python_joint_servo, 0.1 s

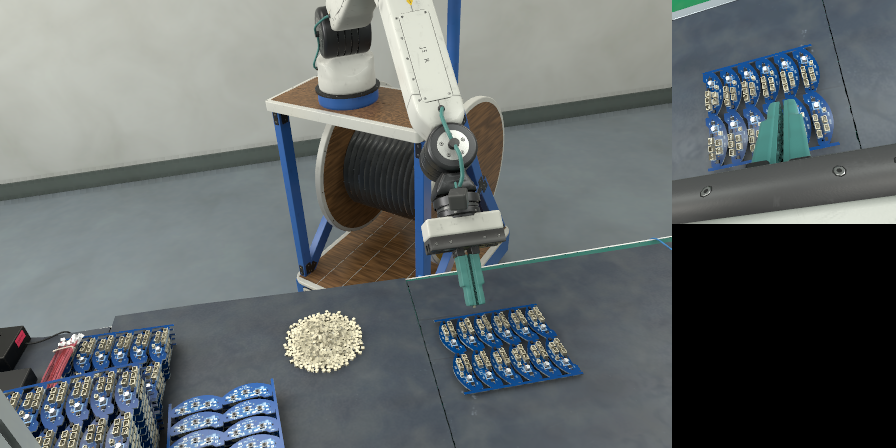R joints -50 52 83 -85 5 90, 800 614 71, 52 48 -70, 69 -73 0, 2. Camera 1346 839 601, -63 -55 -56, -61 79 -10
arm.servo_j([-0.874, 0.903, 1.445, -1.487, 0.088, 1.567])
arm.gripper.move(0.002)

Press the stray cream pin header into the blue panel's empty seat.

arm.servo_j([-0.874, 0.903, 1.442, -1.449, 0.089, 1.530])
arm.gripper.move(0.000)
